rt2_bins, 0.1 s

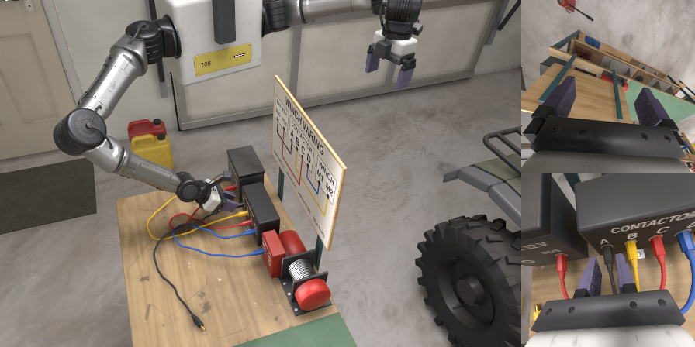R 402 -150 69, 17 76 -63, 98 -22 -1, 26. L 578 225 507, 3 -2 -100, 100 5 3, 94. Base. Camera 1232 -548 1026, -63 39 -67, 51 86 1

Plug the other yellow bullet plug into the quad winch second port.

0 120 123 134 128 128 128 185 128 128 128 128 128 128 0 128 128 128
